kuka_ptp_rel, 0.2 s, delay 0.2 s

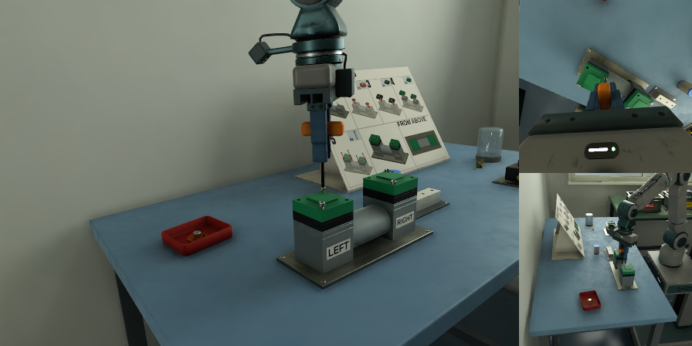R joints -15 9 17 107 -3 65 -4, 429 212 160, -1 -1 -100, 60 -80 0, 15. Torso joints 430. Base. Camera 44 563 275, 82 -51 -26, -55 -83 -6

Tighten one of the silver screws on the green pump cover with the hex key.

PTP_REL {A1 -1.97, A2 0.11, A3 -2.19, A4 -0.22, A5 0.44, A6 0.33, A7 23.72}
GRIP(0.0)
